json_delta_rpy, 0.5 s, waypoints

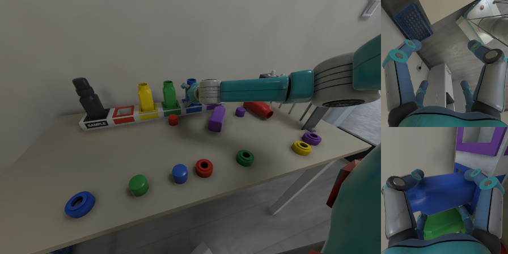R 600 -389 93, 86 -31 -41, -4 75 -66, 89, tips 0 -52 123, 51 0 123, 0 51 123, -50 0 123. L 349 327 326, -1 1 -100, 0 -100 -1, 100, tips 0 57 123, 57 0 123, 0 -57 123, -57 0 123. Base. Head -36 38. Camera 146 -51 339, 64 -46 -62, -59 -81 0

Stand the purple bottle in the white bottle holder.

{"right": {"position": {"x": -63.3, "y": 6.0, "z": 44.9}, "rotation": {"roll": 15.0, "pitch": 22.3, "yaw": -0.9}, "grip": 0.73, "thumb": {"thumb_x": 0.0, "thumb_y": -1.5, "thumb_z": 0.0}, "index": {"index_x": 2.8, "index_y": 0.0, "index_z": 0.0}, "middle": {"middle_x": 0.0, "middle_y": 1.5, "middle_z": 0.0}, "ring": {"ring_x": -2.9, "ring_y": 0.0, "ring_z": 0.0}}, "left": {"position": {"x": -0.1, "y": 0.0, "z": 0.1}, "grip": 0.80, "thumb": {"thumb_x": 0.0, "thumb_y": 0.2, "thumb_z": 0.0}, "index": {"index_x": 0.3, "index_y": 0.0, "index_z": -0.5}, "middle": {"middle_x": 0.0, "middle_y": -0.3, "middle_z": -0.5}, "ring": {"ring_x": -0.4, "ring_y": 0.0, "ring_z": -0.5}}, "head": {"pan": 0.0, "tilt": -0.2}}
